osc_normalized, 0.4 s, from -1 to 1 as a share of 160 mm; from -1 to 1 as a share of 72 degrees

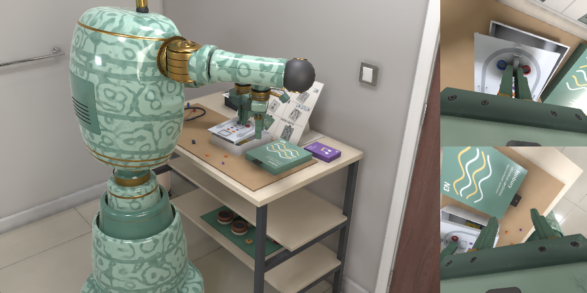R 374 -241 150, 0 -1 -100, -75 -66 0, 60. L 478 -34 90, 1 1 -100, 12 -99 -1, 6. Base. Camera -641 -1323 844, 55 70 -45, 79 -62 -1

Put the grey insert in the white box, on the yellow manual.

[0.000, 0.000, 0.000, 0.000, 0.000, 0.000, -0.10, 0.004, -0.008, -0.004, -0.004, -0.003, -0.022, 0.89, 0.000, 0.000, 0.000]
